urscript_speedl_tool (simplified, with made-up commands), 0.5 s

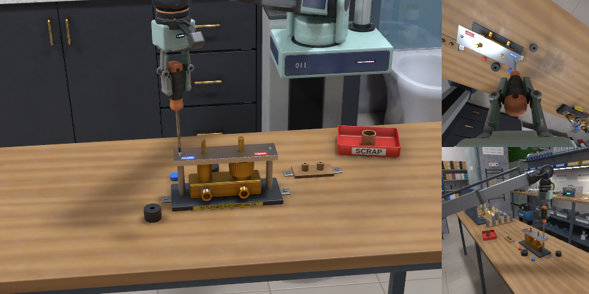R -102 527 1294, -1 100 0, -84 -1 -54, 30. Base. Camera 798, -1 46 89, 100 2 0

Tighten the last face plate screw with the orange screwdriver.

speedl(in_tool([0.001, 0.000, -0.011, 0.00, 0.00, -0.76]), a=5)
rq_move(199)
set_base([0.000, 0.000, 0.000])
